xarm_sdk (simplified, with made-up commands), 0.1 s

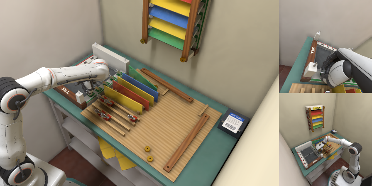R 599 8 84, -2 6 -100, 56 82 4, 9, tips 22 50 176, 34 85 178, 8 77 175, -15 61 79, -31 60 72. Base. Camera -129 -638 1034, 64 28 -72, 42 -91 2
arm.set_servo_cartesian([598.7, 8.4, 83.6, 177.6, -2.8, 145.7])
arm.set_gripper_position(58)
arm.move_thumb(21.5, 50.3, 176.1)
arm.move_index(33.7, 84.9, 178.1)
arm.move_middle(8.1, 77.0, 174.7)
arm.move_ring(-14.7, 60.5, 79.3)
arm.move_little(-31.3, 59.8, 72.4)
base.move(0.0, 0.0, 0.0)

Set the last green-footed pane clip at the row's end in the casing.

arm.set_servo_cartesian([598.5, 8.6, 75.6, 177.6, -2.9, 145.7])
arm.set_gripper_position(2)
arm.move_thumb(24.5, 62.1, 172.4)
arm.move_index(31.5, 72.9, 174.1)
arm.move_middle(8.2, 77.8, 175.4)
arm.move_ring(-14.2, 60.3, 79.3)
arm.move_little(-30.6, 59.7, 72.5)
base.move(-0.1, 0.0, 0.0)
